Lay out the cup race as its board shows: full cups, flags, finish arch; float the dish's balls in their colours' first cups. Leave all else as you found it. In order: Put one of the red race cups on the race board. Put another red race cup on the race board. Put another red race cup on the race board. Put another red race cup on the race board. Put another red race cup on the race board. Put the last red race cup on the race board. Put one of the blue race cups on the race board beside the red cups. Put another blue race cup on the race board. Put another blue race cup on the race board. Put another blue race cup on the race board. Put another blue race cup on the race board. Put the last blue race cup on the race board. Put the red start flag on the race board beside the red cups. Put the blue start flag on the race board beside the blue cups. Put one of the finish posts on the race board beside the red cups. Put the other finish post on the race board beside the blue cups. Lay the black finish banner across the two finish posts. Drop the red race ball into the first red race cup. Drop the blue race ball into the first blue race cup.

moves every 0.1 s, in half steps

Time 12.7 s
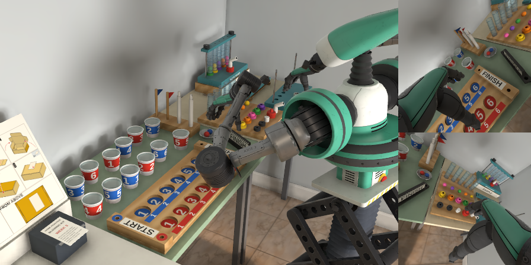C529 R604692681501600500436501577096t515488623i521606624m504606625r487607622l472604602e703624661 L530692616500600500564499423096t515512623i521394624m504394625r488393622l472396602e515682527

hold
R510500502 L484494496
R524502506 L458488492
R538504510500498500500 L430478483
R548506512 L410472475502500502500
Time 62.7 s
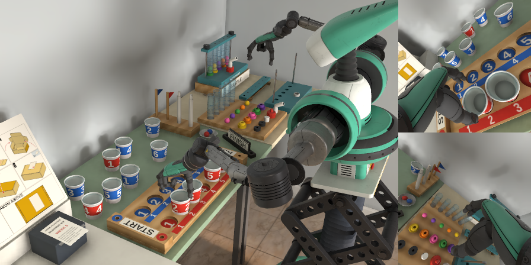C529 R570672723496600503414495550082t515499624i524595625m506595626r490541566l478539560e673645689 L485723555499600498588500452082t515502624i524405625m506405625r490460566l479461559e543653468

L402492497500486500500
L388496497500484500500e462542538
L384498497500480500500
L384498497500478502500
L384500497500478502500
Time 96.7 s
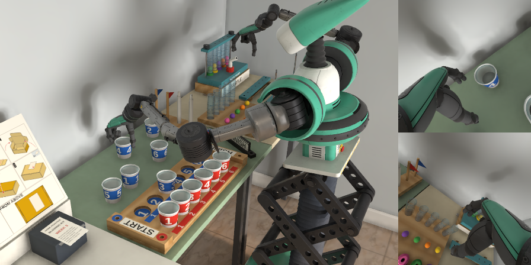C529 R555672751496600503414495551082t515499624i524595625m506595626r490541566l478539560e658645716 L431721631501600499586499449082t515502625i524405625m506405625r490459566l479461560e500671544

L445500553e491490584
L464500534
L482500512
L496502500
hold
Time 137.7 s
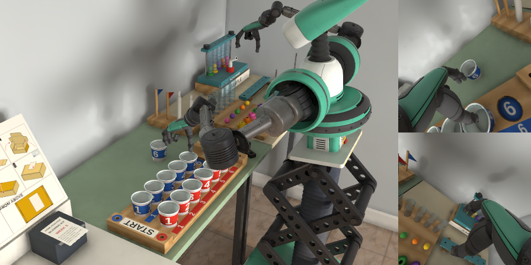C529 R561672764496600503414495550082t515499624i524595625m506595626r490541566l478539560e663645730 L485722626499600499586501450082t515502625i524405626m506405626r490460566l478461560e517666527

L423496569502500498500
L423498569502500498500
L429498561e471510568
L444500549
L464500532
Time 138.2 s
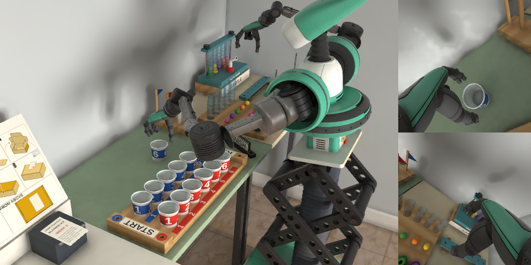C529 R560672764496600503414495550082t515499624i524595625m506595626r490541566l478539560e663645730 L467722642500600499586499450082t515502625i524405626m506405626r490460566l478461560e509671545

L484500514
hold
L500500498500500500500
L502500498
hold
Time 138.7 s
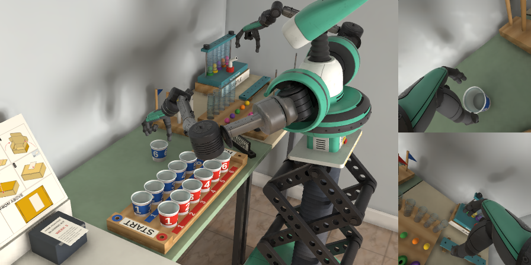C529 R561672764496600503414495550082t515499624i524595625m506595626r490541566l478539560e663645730 L466722643500600499586499450082t515502625i524405626m506405626r490460566l478461560e509671547

L502510498
L504528496502500500500
L504544496
L502548498
L500542500
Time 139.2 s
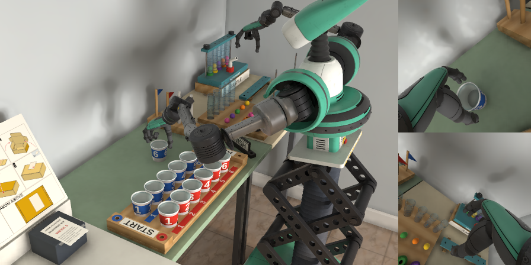C529 R560672764496600503414495550082t515499624i524595625m506595626r490541566l478539560e663645730 L467731642501600500586500450082t515502625i524405626m506405626r490460566l478461560e510674547

L500530500
L500516500
L500506500
hold
hold
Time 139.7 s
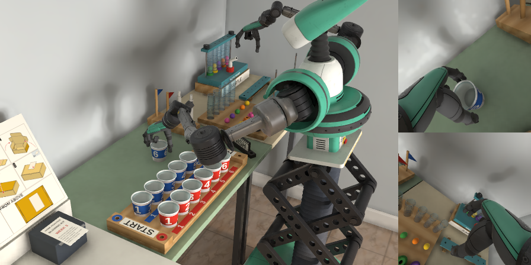C529 R561672764496600503414495550082t515499624i524595625m506595626r490541566l478539560e663645730 L467734643500600500586500450082t515502625i524405626m506405626r490460566l478461560e510676547

hold
Lt500495500i500505500m500505500
Lt500490500i500510500m500510500
Lt500489500i500511500m500511500
Lt500489500i500511500m500512500
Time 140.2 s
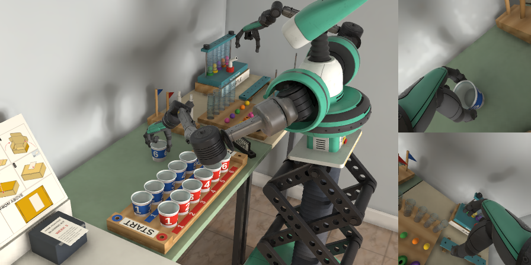C529 R560672764496600503414495550082t515499624i524595625m506595626r490541566l478539560e663645730 L467734643500600500586500450062t515492625i524415626m506415626r490460566l478461560e510676547

Lt500490500i500510500m500507500
Lt500501500i500500499m500501500
Lt500495500i499501500m500503499r500500499l501500499
Lt500490499i499504499m500505498r500500497l501500497
L500492500t500489499
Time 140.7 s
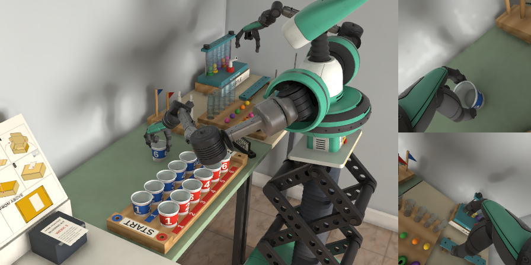C529 R560672764496600503414495550082t515499624i524595625m506595626r490541566l478539560e663645730 L467734643500600500586500450057t515490624i524418625m506418625r490460564l479461558e510676547

L502482500t500489499i500505500m500506499r500500497l501500497
L510470504i500505500m500506499r500500497l501500498
L526468508t500489499i500506500m500507499l500500498
L546468512r500500497l500500498e496490500
L568470519e496492504
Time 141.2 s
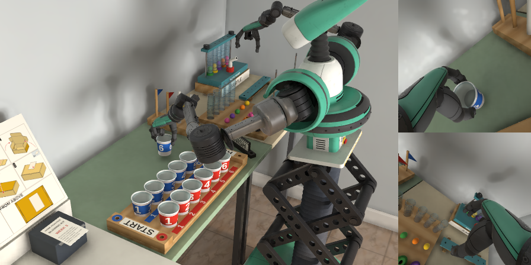C529 R560672764496600503414495550082t515499624i524595625m506595626r490541566l478539560e663645730 L474727644500600500586500450054t515488624i524420625m506419625r490460560l479461554e510674547

L582468517t500489499i499506499m500507499r500499497l500499498
L588464507
L584462489
L578458473500500500500r499499498l500499498
L568458459
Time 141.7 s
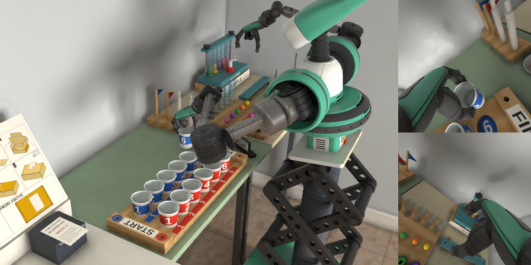C529 R560672764496600503414495550082t515499624i524595625m506595626r490541566l478539560e663645730 L495717642499600501586501450052t515487624i523421625m506420625r490459557l478459552e510673544

L556458451
L546468452t501489499i500505500m500506499r500498499l500499499e510476460
L534480462e510480468
L522498476e508490480
L512514488
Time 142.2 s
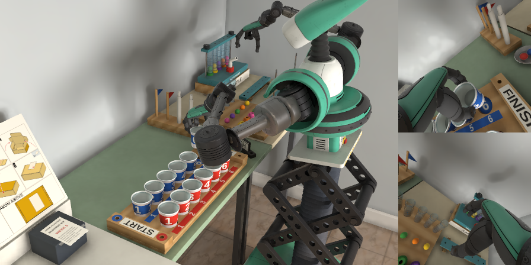C529 R561672764496600503414495550082t515499624i524595625m506595626r490541566l478539560e663645730 L505712633499600501586501450050t515487624i524422625m506421625r490457556l478458550e513668535

L504534494
L502552498
L500554498t500489499i499505500m500507499
L500544498
L500528500
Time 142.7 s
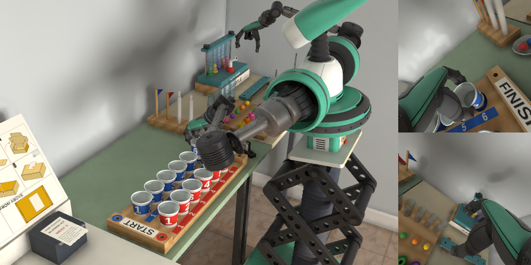C529 R560672764496600503414495550082t515499624i524595625m506595626r490541566l478539560e663645730 L505724632500600500586500450049t515486624i523423626m506422625r490457556l478458550e515672534

hold
L500502500
hold
hold
L500504498498500502500
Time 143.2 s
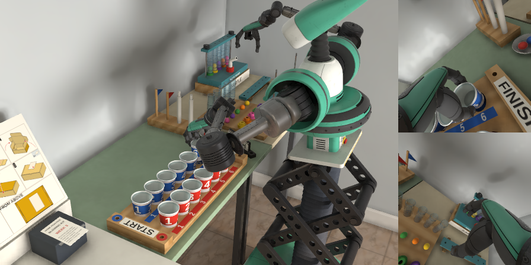C529 R560672764496600503414495550082t515499624i524595625m506595626r490541566l478539560e663645730 L505725632500600500586500450048t515486624i523423626m506422625r490457556l478458550e515673534

L498512498
L498518498498500502500
L500518500t500489499i500505499m500507499
L500518500
L500516500
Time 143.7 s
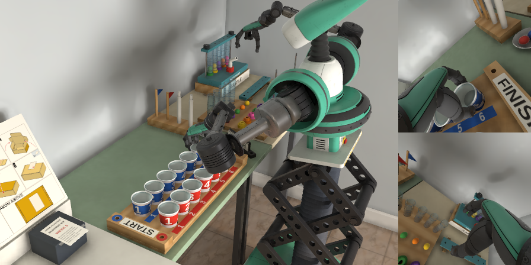C529 R560672764496600503414495550082t515499624i524595625m506595626r490541566l478539560e663645730 L505730632498600499586501450047t515486624i524424625m506423626r490457556l478458550e516675535

L500510500
hold
L502502500
hold
Lt501489499
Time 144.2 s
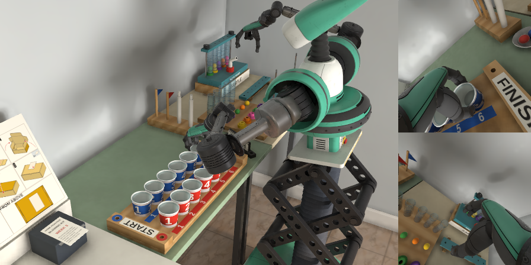C529 R561672764496600503414495550082t515499624i524595625m506595626r490541566l478539560e663645730 L505731632498600499586501450047t515485624i524424625m506423626r490457556l478458550e516675535

Lt501495500i500499500m500500499r500501502l500501501
Lt500507501i500489501m501490500r500502506l501502505
Lt500516500i500482500m501483500r500502509l501502508
Lt500517500i500484500m500484500l501501504
Lt500511499r500501504l500500502
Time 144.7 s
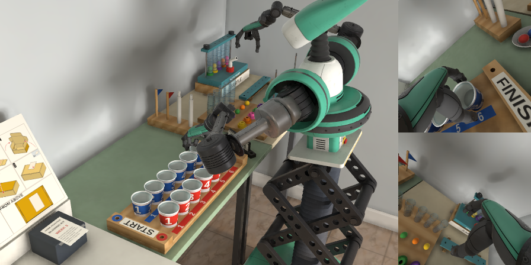C529 R560672764496600503414495550082t515499624i524595625m506595626r490541566l478539560e663645730 L505731632499600499586501450079t515500625i524406626m506406626r490459564l479460557e516675535

Lt500504500r500500502l500500502
Ll500500502
L500496500r500500501
L500480500t500499500l500501501
L500464500
